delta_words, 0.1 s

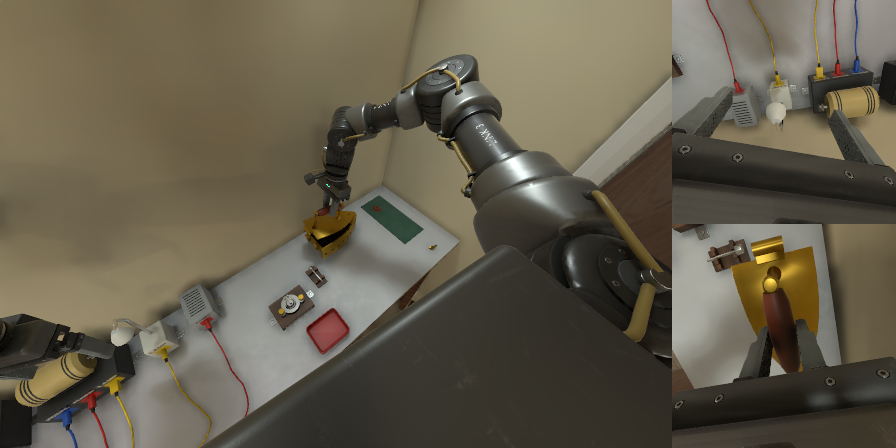R -23 575 524, -17 98 -13, -61 0 79, 28. L -467 462 64, 0 100 0, -96 0 -27, 110. Base. Camera 761, 0 78 63, 100 0 0

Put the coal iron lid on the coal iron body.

R down 24 ccw 1 close 27 L near 1 B500500500
